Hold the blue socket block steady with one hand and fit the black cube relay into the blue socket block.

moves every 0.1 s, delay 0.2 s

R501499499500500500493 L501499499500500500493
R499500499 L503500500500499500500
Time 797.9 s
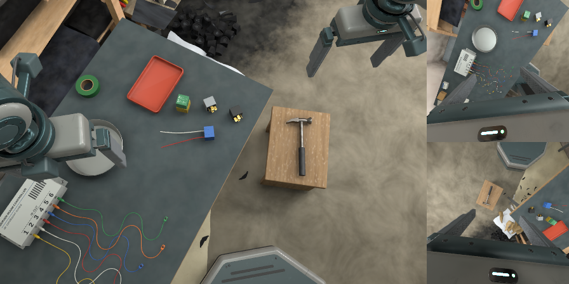C573 R568660342500600500401500483128e641607302 L444644284500600500599500516128e393592217

R495502499499499500492 L505502502499496499490
R488506499 L511507507498492497500
R480509499498498499493 L517513512497487495493
R474512499498497499500 L523519517496483494500
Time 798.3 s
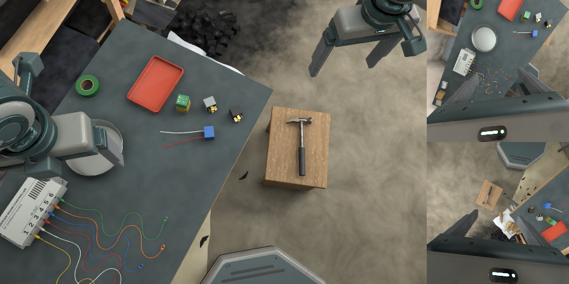C573 R567661342500600499401500483113e641607302 L445644285501600499598499519114e394592218

R471514499498496499493 L526522519495480493493
R470515499498497500500 L528525521495479493500e512501528
R470515498498497500492 L529526522495479493493e512502528
R470515499498497500500 L530528523495479493500e512504528
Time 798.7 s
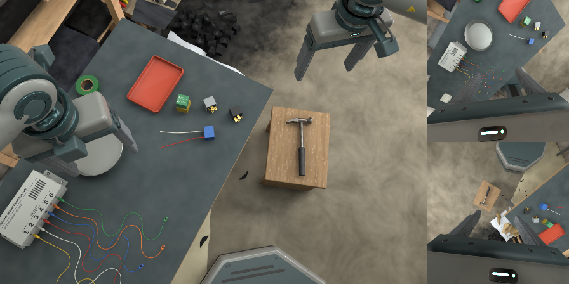C573 R557665342502600497402501479099e633609305 L453651291509599495592494539100e396592225

R471516499498497499493 L530529524495479493493
R471517499498497499500 L530531524495479492500
R470517499498497500493 L530531524496480492493
R471517499498497500500 L530532523496479492500
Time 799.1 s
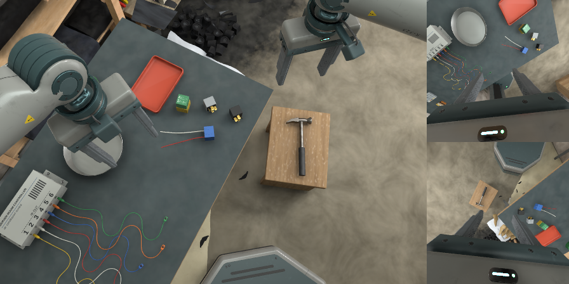C573 R547671342503600494403501476084e623611308 L463661299518598491578491561086e400593234

R471517499498497500492 L530532523495479493493e511513526
R472517499498497499500 L529533523495479493500e511515526
R472519499498497499493 L528533523495479493493e511515525
R473520499498497500500 L527533522496479493500e509518522
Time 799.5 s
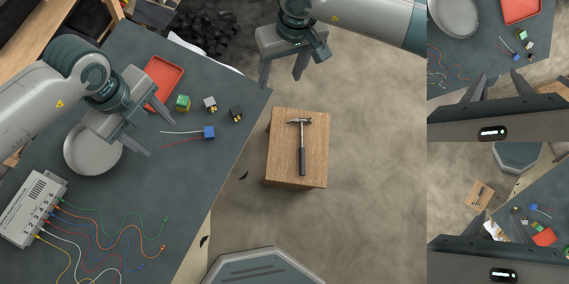C573 R536677342503600491404501472069e612615311 L473673308529595491559489580072e404598243

R473520498498497500493 L526532520496479493493e508518520
R474521498498497500500 L524531519496479492500e506520518
R475522498498497499493 L523529517496479492493
R476524499497496499500 L521529515495479492500
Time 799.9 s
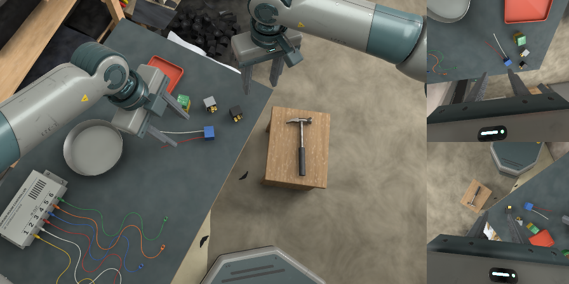C573 R526685342505599488405501469055e601620312 L482685316539592493537491593058e407603251

R478526498497496499500 L519528513495479493500
R481526498497496500500 L516526511495480493500
R485527497497496500500 L514523509496480493500
R491523497498496500500 L511519505497483494500
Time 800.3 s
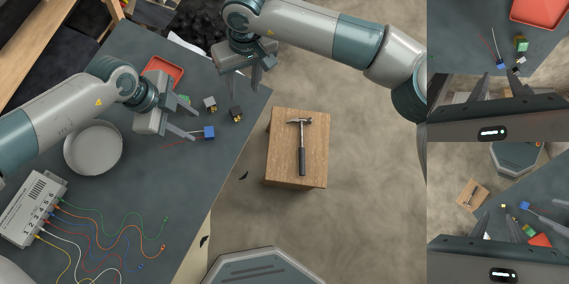C573 R518693342507598484407501465048e590625312 L489695321548588498511495599051e409609256

R496519497498497500500 L508513503498487496500
R499511497 L505507501499493498500
L503502500
L502499499500499499500
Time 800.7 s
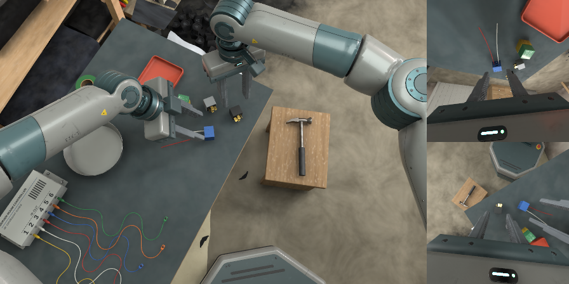C573 R514702341508598481408500461048e583631312 L492702323554584505492500600051e408613257

L501499499
hold
hold
hold
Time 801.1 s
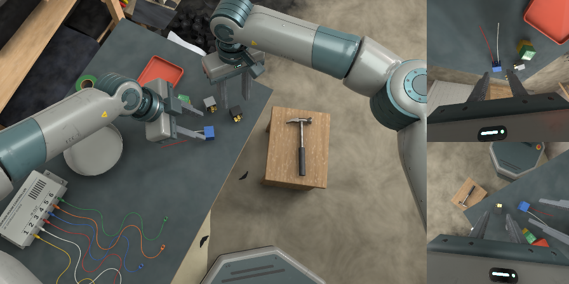C573 R514702341508598481408500460048e583632312 L493702323554584505490500600051e408614257

hold
R502498499 L502498498
R502498498
hold
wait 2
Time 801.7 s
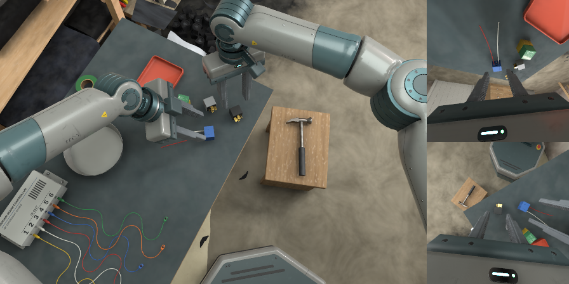C573 R514702341508598481408500460048e583632312 L493702323554584505490500600051e408614257

R502507498 L504506499e506502507
R503516497500500499500 L507515500
R504525496 L509523500500500501500
R503528497 L510527500
R502525496 L509524500
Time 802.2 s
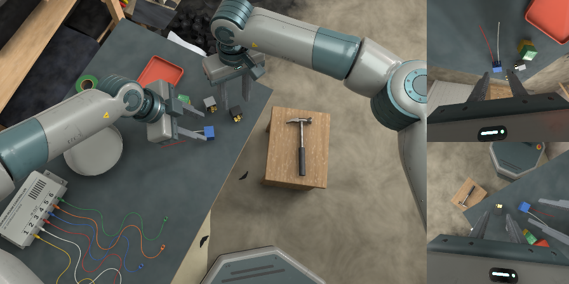C573 R515704341508598481408500460048e584633312 L494704323554584505491500600051e409614258

R502521496 L507520500
R502514497 L505514499
R502511498 L504510499
R501506499 L503506499
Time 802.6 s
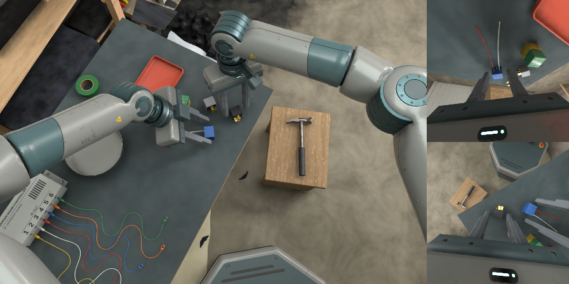C573 R515714340509598481408501460048e584638312 L497713324554584505491500600051e411618261

R501503499
L502501499
hold
R501499499500499500460 L501499499500500500460
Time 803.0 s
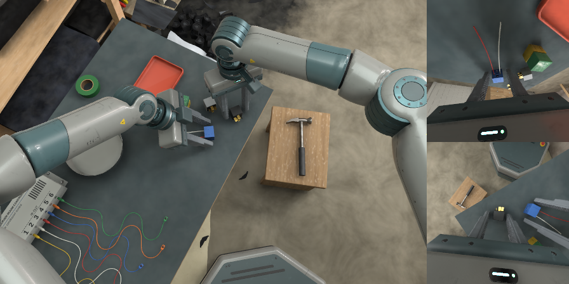C573 R515717339509598481408501460048e584640312 L497716323554584505491500600051e412620262

R501499499500500500460 L501499499500500500460
R501499499500500500460 L501499500500500500461
R501499499500500500473
hold
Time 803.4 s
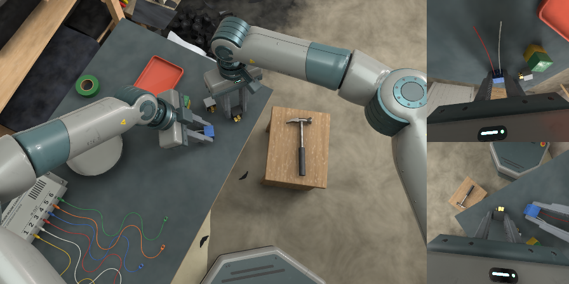C573 R515717339509598481408501460027e584640312 L498716323554584505491500600029e412620262

hold
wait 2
R501496499e498496499 L501497499
R501491499500501500500 L501494499
R502484498499505499500 L501489499
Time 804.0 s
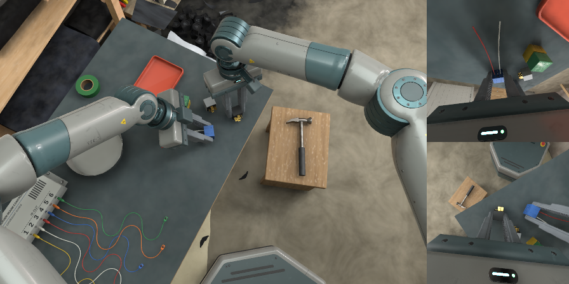C573 R515717339509598481408501460027e584640312 L498716324554584505491500600030e412620263

R502479497497509498500 L501484499501500500500
R503479496496515497500 L501482499504501501500
R502482496495519496500 L501482500508502501500
R503485496494521495500 L501484500510503502500
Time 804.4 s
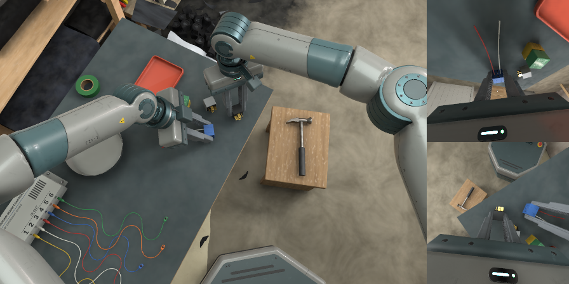C573 R515713339509597479407501465027e584637312 L498713324554584505491500600030e411619262

R503487495493521495500 L501485501511503502500e498485493
R503487495494522495500 L501486501511503502500
R503488494494522495500 L501487501512503501500e495493492
R503489494494522495500 L501489501512503502500e491501491
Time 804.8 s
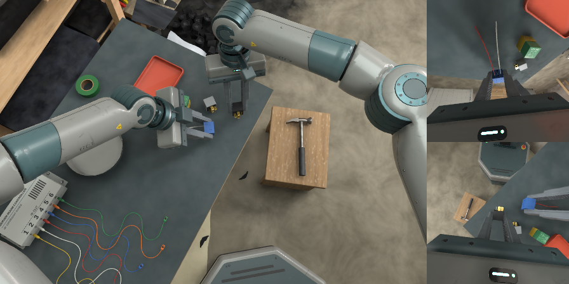C573 R516707338508595470401505487027e582636311 L498708324553584513493489599030e410613259

R503490494494522495500 L501490501512503502500e489508491
R502491493494522495500 L501491501511503502500e490509492
R502492493494522496500 L501492501511503501500e492506493
R502493493494521496500 L502492501511503501500e493506494
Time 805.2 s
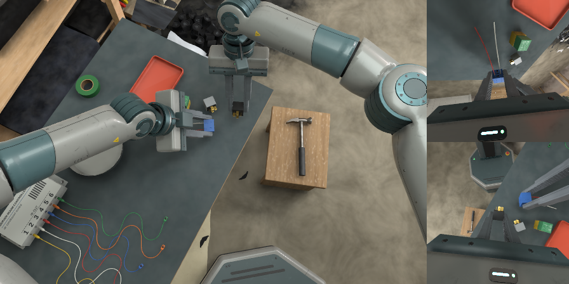C573 R516704336505592462402511514027e582635311 L498704325552583523497475597030e408611256

R502493493493521496500 L502493501512503501500e493508494
R501494492493522495500 L501494502512503502500e493508494
R501494492494522495500 L501494502512503502500e495505495
R500495492494522495500 L502494502511503502500e493510495
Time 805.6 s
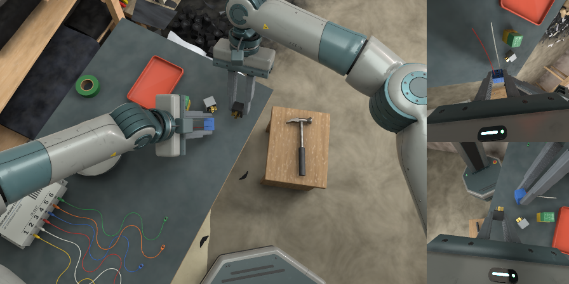C573 R517701334499589454409518538027e585636312 L498702325552580532501462593030e404613253

R501495493494522495500 L502495502511503502500e490518494
R500495493494522495500 L502496502512503502500e490519494
R499496493494522496500 L501496502512503501500
R498496493494522496500 L501496502512503501500
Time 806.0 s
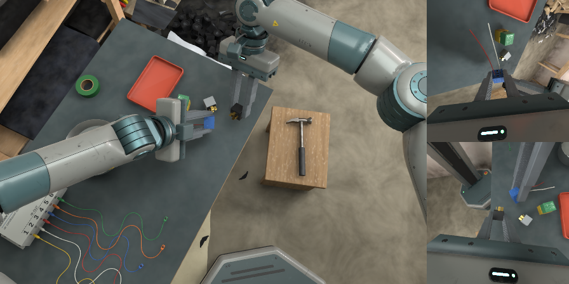C573 R516700332491586449424527559027e589636313 L498700326551576541506450586030e402616250

R499496493493522496500 L501496502512503502500
R498496494493522495500 L501496502512503502500
R497497493493521495500 L502495502512503502500
R496498494494521495500 L502495502512503501500
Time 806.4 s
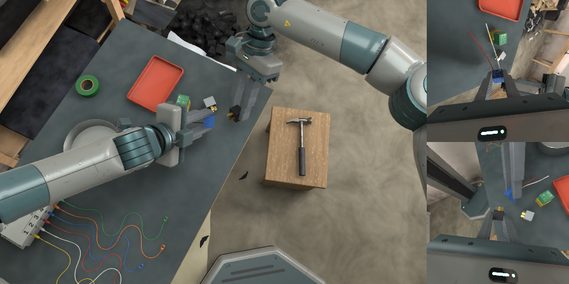C573 R516699330482583447444536574027e595637313 L498699328551570549510438578030e398622247

R496498494494522496500 L501496502511503501500
R496497496494522496500 L501495502511503501500
R495497496494522496500 L501494502512503502500
R494497496494521495500 L502494501512503502500
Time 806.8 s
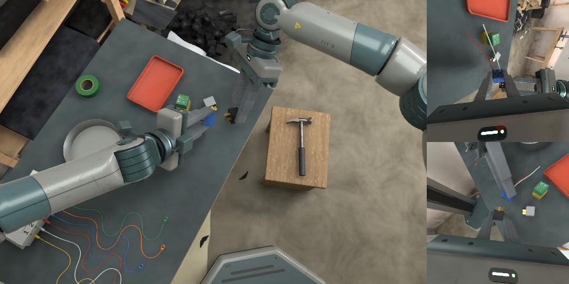C573 R514698328473580446467545583027e601638314 L498698329552563557514428568030e396629245

R494498496494520496500e511497500 L502494501511503502500
R493497498496515497500 L501494501508502501500
R493497499497510498500 L501493501
L501495501502500500500
